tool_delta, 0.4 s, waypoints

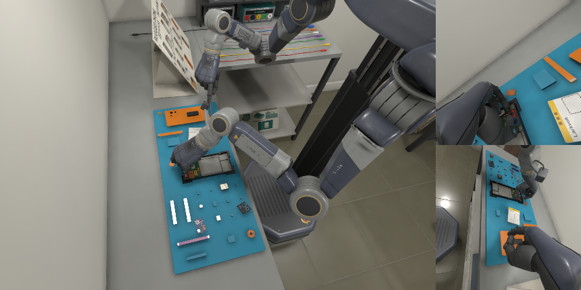R 10 624 700, 7 98 18, -34 19 -92, 0, tips 33 78 94, 29 110 122, 5 40 64, -10 37 59, -22 38 55. L -65 697 411, 2 100 4, 96 -3 29, 6, tips 17 -31 106, 18 -62 108, 6 -44 69, -10 -41 61, -22 -40 56. Base. Camera 1518, 4 82 57, 100 -5 0

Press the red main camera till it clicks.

R505615491500499496500t500500500i499499500m500499500r500500500l500500501 L414521482501497537501t500500500i499499500m500500505r500501504l500501503 B500500500
